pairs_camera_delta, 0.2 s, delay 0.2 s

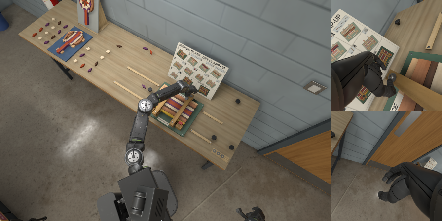R 451 540 990, 0 40 92, 91 -39 17, 27, tips 12 20 104, 20 59 105, 5 59 105, -8 34 56, -18 33 50. L 197 -119 1423, 0 39 92, -90 40 -17, 17, tips 14 -19 90, 14 -60 91, 5 -36 62, -8 -34 55, -18 -33 50. Base. Camera 1355, 0 -39 -92

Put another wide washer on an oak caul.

R: position x=+0 y=+0 z=+0 grip=-1 thumb thumb_x=+0 thumb_y=+0 thumb_z=+0 ring ring_x=+0 ring_y=+0 ring_z=+0 little little_x=+0 little_y=+0 little_z=+0 | L: position x=+17 y=+12 z=-63 rotation rx=+0.1 ry=+1.9 rz=+4.4 grip=-4 thumb thumb_x=+0 thumb_y=-3 thumb_z=+0 index index_x=+0 index_y=+3 index_z=-1 middle middle_x=+0 middle_y=+0 middle_z=-1 ring ring_x=+0 ring_y=+0 ring_z=-1 little little_x=+0 little_y=+0 little_z=-1 | base forward=+0 left=+0 turn_left=+0.0
